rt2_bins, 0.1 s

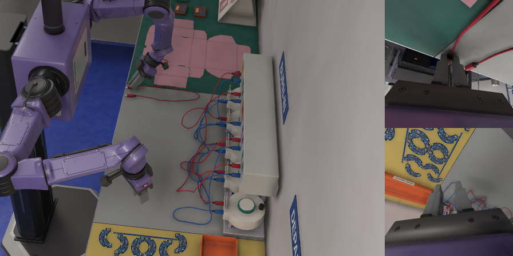R 390 -416 1032, 13 12 -98, -64 76 0, 26. L 260 332 819, -52 -24 -82, 42 -91 0, 11. Base. Camera 500 -1442 2329, 1 72 -70, 99 7 9

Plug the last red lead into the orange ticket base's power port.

0 128 128 128 128 128 128 185 128 127 135 128 128 128 255 128 128 128
